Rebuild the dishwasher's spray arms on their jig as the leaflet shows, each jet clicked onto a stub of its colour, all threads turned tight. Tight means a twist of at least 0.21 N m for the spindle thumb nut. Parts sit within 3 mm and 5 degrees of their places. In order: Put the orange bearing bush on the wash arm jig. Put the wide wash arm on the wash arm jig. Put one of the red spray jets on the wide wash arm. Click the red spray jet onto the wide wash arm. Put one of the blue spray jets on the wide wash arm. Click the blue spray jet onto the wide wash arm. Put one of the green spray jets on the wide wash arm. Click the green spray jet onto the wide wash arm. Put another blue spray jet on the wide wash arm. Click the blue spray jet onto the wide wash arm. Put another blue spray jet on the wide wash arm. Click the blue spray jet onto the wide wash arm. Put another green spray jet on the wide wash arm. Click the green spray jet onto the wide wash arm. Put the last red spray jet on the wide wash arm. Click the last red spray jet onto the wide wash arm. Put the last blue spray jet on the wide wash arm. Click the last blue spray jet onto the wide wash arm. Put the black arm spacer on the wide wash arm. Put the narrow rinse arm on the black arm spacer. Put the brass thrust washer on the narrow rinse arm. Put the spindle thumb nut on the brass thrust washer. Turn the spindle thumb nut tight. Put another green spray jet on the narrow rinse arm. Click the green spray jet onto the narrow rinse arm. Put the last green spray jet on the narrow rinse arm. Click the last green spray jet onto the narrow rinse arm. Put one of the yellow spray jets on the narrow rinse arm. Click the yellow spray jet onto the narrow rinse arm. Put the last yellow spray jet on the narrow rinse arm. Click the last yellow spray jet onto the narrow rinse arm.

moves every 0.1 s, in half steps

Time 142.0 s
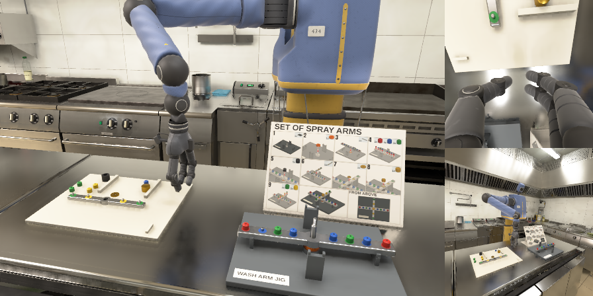C521 R466618483500600500534500594025t500475677i515523678m485523678e426485570

R422508575500508500500
R422508575500508500500
R422508577500508500500e476500583
R422508575500508502500
R422508575500508502500
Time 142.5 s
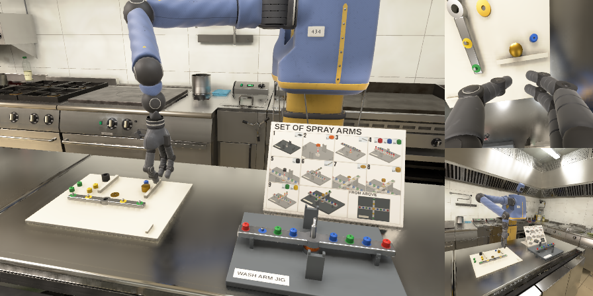C521 R446621501500600500541500591025t500475677i515523678m485523678e418486594

R427510572500506500500
R435512566500504500500
R448512552500504502500
R463512535
R478510522
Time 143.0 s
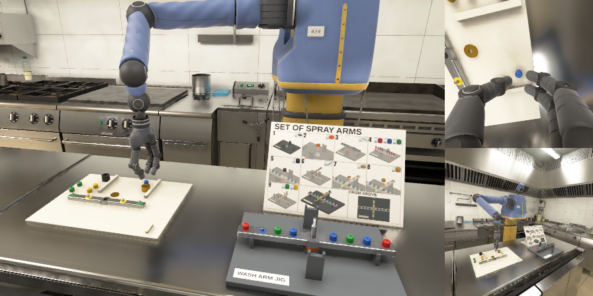C521 R429625516500600500544500590025t500475677i515523678m485523678e416488611

R488512514
R495508509
hold
hold
hold
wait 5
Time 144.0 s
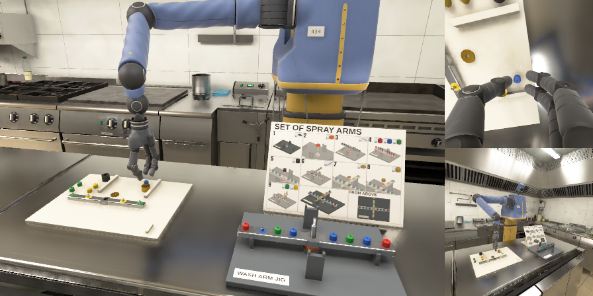C521 R427627518500600500544500590025t500475677i515523678m485523678e416488613

R505502493500504500500
R508508486500510500500
R508516486
R505522493
R502520500e501500484
